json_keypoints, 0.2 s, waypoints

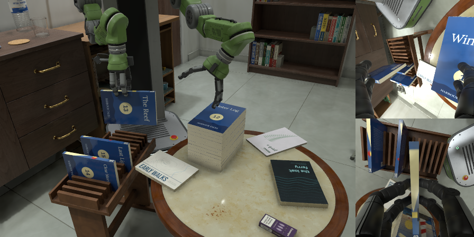R 450 -154 709, 5 -3 -100, -91 41 -5, 7, tips 18 -11 146, 18 12 146, -18 12 146, -18 -11 146. L 541 120 704, -27 -49 -83, 66 53 -53, 126, tips 19 83 141, 18 -83 141, -18 -83 141, -18 83 141. Base. Camera 1478 -254 1150, -83 26 -49, 31 95 -4
{"right": {"points": [444.4, -150.8, 829.0, 462.4, -159.6, 709.9, 437.4, -148.5, 708.5], "thumb": [18.4, -11.2, 145.9], "index": [18.4, 12.3, 146.2], "middle": [-18.4, 12.1, 146.1], "ring": [-18.4, -11.4, 146.3]}, "left": {"points": [573.3, 178.7, 803.5, 589.2, 158.5, 665.4, 493.0, 80.6, 743.0], "thumb": [18.7, 82.7, 141.1], "index": [18.4, -83.0, 141.4], "middle": [-18.4, -83.0, 141.5], "ring": [-18.4, 82.7, 141.0]}, "base": [0.0, 0.0, 0.000]}

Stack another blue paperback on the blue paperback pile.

{"right": {"points": [443.3, -137.7, 843.1, 464.8, -144.0, 724.8, 445.2, -140.5, 722.7], "thumb": [18.4, 11.9, 132.9], "index": [18.4, -21.8, 126.1], "middle": [-18.4, -21.1, 125.9], "ring": [-18.4, 21.6, 126.2]}, "left": {"points": [567.8, 174.3, 802.4, 574.0, 138.1, 666.8, 485.4, 68.7, 760.1], "index": [18.4, -84.0, 140.9], "middle": [-18.4, -83.8, 140.9]}, "base": [0.1, -0.1, 0.000]}
